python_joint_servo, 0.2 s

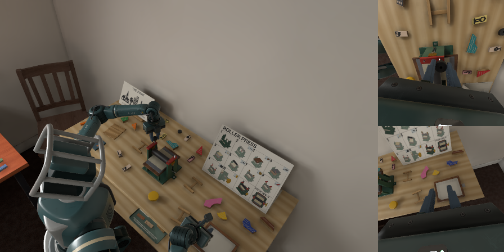R joints 90 80 -67 128 -96 69 30, 452 -274 271, 65 25 -72, 36 -93 -1, 30. L joints 86 60 -72 96 -90 105 132, 469 332 182, 0 -1 -100, 100 10 0, 26. Torso joints 360. Base. Camera 125 -671 1298, 35 63 -69, 90 -44 5
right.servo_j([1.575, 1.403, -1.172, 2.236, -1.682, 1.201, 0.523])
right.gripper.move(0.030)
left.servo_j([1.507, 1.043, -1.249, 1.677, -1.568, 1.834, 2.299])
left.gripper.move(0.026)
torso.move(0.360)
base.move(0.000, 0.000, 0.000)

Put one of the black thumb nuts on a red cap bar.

left.servo_j([1.505, 1.044, -1.250, 1.679, -1.569, 1.831, 2.301])
left.gripper.move(0.000)
